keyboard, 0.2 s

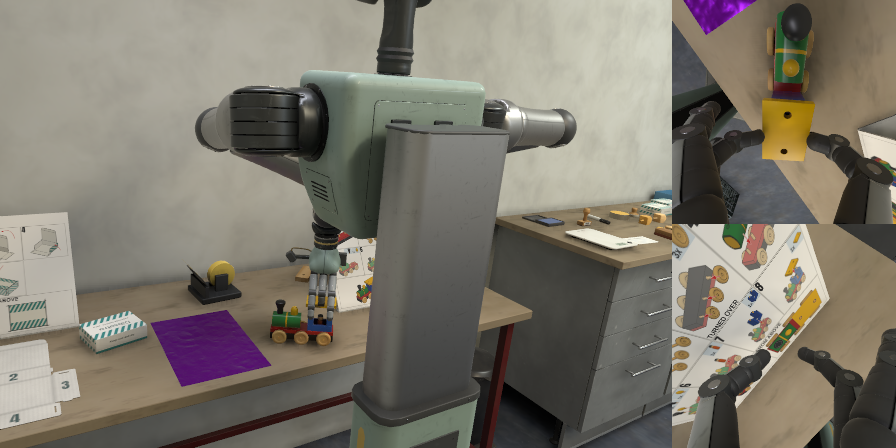R 295 478 1508, 0 91 41, 95 13 -28, 31, tips 0 -25 145, 23 102 129, 0 24 147, -23 103 129. L 3 555 1214, 0 100 1, 1 -1 100, 44, tips 0 33 130, 23 -78 145, 0 -28 132, -23 -79 144. Base. Camera 669, 2 28 96, 100 -7 0

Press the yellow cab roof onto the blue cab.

L> s1 x15
